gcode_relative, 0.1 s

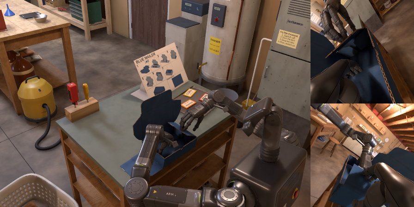R 493 -119 954, 7 43 -90, 16 89 44, 68, tips 15 11 124, 20 98 127, 4 90 125, -13 88 121, -27 82 111. L 528 31 876, 11 1 -99, -20 98 -1, 85, tips 14 4 124, 20 -95 125, 4 -96 125, -13 -96 122, -28 -97 106. Base. Camera -187 827 1874, 59 -59 -55, -70 -71 2

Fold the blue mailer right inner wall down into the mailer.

T1 G91 G1 X0.4 Y3.3 Z-2.4 A-0.2 B-0.1 C0.4 S63.6
T1 M100 (middle) 0.0 -1.6 0.0
T1 M100 (ring) 0.0 -1.4 0.0
T1 M100 (little) -0.2 1.8 0.1
T2 G91 G1 X0.0 Y0.0 Z0.0 A0.0 B0.0 C0.0 S82.2
